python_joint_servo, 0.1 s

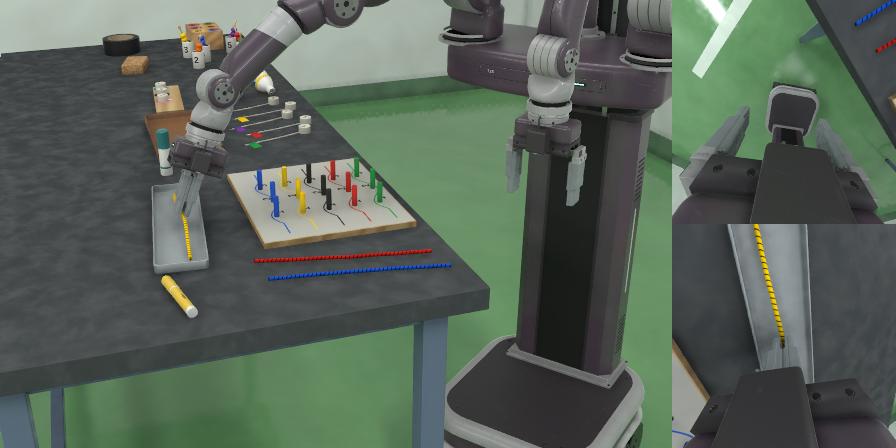R joints 25 76 15 35 4 31 -81, 647 -453 836, 38 -13 -92, 72 -58 38, 4. L joints -12 25 29 110 0 16 12, 380 122 907, 0 0 -100, 0 -100 0, 94. Torso joints 747. Camera 1675 654 1470, -73 -54 -41, -59 81 -2
right.servo_j([0.436, 1.321, 0.260, 0.615, 0.076, 0.534, -1.406])
right.gripper.move(0.004)
left.servo_j([-0.205, 0.434, 0.500, 1.920, -0.003, 0.287, 0.208])
left.gripper.move(0.094)
torso.move(0.747)

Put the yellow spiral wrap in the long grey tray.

right.servo_j([0.438, 1.350, 0.255, 0.597, 0.078, 0.523, -1.413])
right.gripper.move(0.000)
